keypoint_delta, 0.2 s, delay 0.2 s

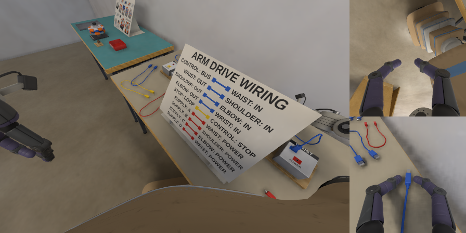R 537 487 439, -18 50 85, 98 0 21, 24, tips 0 -21 146, 0 20 147. L -287 242 79, 0 98 -22, 99 -4 -16, 28, tips 0 23 146, 0 -22 147. Base. Head -8 54. Camera 1326, 0 81 59, 100 0 0

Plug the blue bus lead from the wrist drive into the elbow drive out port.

R500506500514499504486499498t500507500i500493500 L500500500505500500496500501t500501500i500500500 B500500500 E500500
